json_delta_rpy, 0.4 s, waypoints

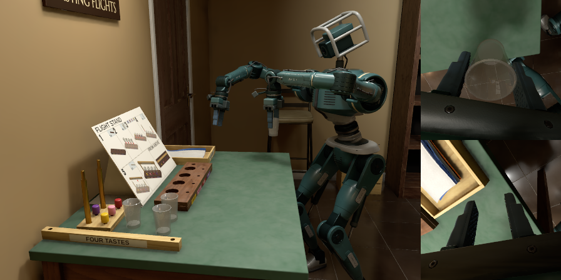R 622 -160 138, 24 18 -95, -78 -54 -30, 35. L 458 96 164, -1 -1 -100, -81 -58 1, 51. Base. Camera 1262 1433 488, -34 -91 -25, -93 36 -3

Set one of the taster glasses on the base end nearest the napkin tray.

{"right": {"position": {"x": 0.6, "y": 0.2, "z": -0.4}}, "left": {"position": {"x": 0.3, "y": 0.0, "z": 0.0}, "grip": 0.45}, "base": {"forward": -9.3, "left": 66.1, "turn_left": -4.7}}
